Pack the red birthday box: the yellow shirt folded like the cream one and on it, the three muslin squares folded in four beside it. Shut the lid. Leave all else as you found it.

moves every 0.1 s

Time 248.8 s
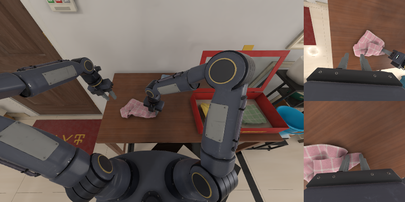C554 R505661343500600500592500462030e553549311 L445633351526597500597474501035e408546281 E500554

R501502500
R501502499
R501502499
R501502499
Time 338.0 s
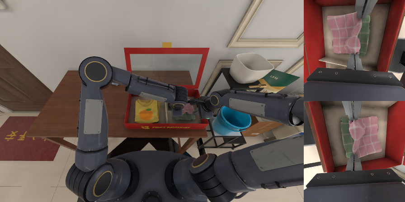C554 R567650336488596524500476597002e594541267 L538650338512596524500524403002e459563323 E500554

R499511492 L499509492
R499509492 L499508493
R499508494 L499507494
R499506495 L499505495
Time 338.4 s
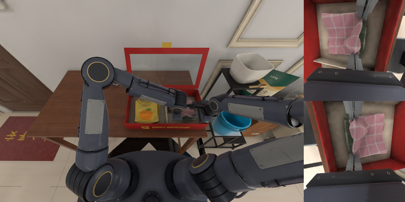C554 R567654333488596524500476597002e595541269 L538654336512596524500524403002e460563324 E500554

hold
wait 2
R500499499500500500528 L499499499500500500528
R500498499 L499498498
R500496498 L499497497
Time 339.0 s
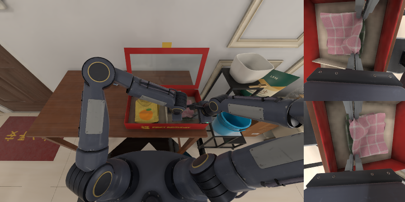C554 R567655333487596524500476597005e596541269 L538654335512596524500524403002e460563323 E500554

R499495498501501499500 L499497497
R499495498 L499496497
R499495498 L499495497e497501501
R499495497 L499495498
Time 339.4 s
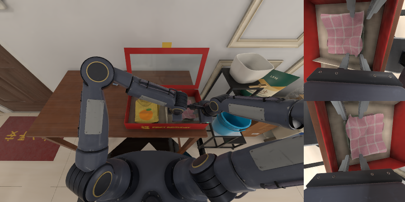C554 R567653332488596525501475597030e594540267 L538653334512596524499524403030e460563323 E500554

R499495497 L499495498
R499495498 L500494498
R499495498 L500495499
R499495499 L499496500
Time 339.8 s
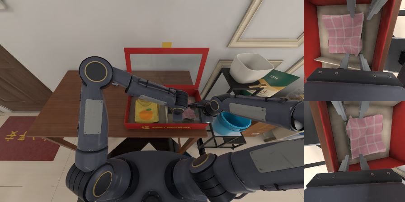C554 R567651332488596525501475597030e592539265 L538651334512596524500524403030e459562323 E500554

L499497499
R500498499 L499498499
hold
hold
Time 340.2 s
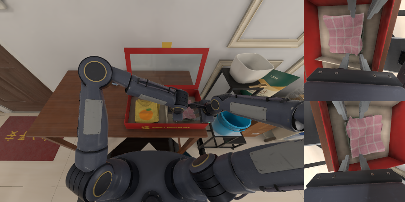C554 R567650332488596525501475597030e592539264 L538650334512596524500524403030e459562323 E500554

R499499499
hold
hold
R499499499
hold
L499499499
R499499499
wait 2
R499491499499500500500 L499493499499500499500
R499483499497500500500 L499487499498500499500
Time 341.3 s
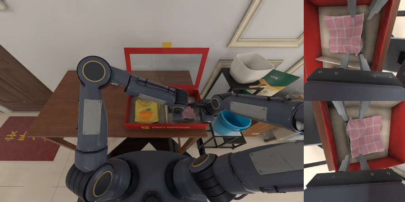C554 R566649331488596524501476597030e591538263 L537649334512596523500524403030e458562322 E500554

R499479499497500500500 L498483499497500500500
R499478499497500500500 L499482499497500500500
R499476500496501500500 L498480500497500500500
R498476500495502500500 L497478500497500500500
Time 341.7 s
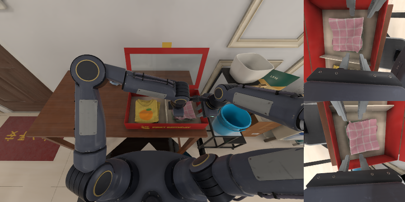C554 R567638332489598518502482598030e585535259 L537641334512597519500519402030e456560321 E500554

R497473500495506500500 L495475501496497500500
R496471501496511500500 L493471501496494499500
R495470502495514500500 L488469504495491499500e487494495
R494470503494515500500 L484467508495490500500e484495495
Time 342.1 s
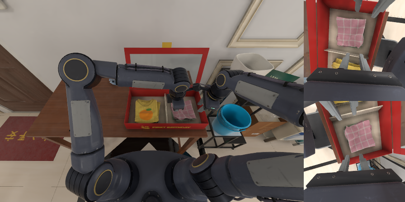C554 R565626333491599512518489598030e581534256 L533628336512598513510512401030e451557319 E500554

R494474503495516499500 L480471511494489500500
R494479503495517499500 L478474511495488499500
R493484503496518500500 L476480511497486498500
R493486502497519499500 L476485511498485498500
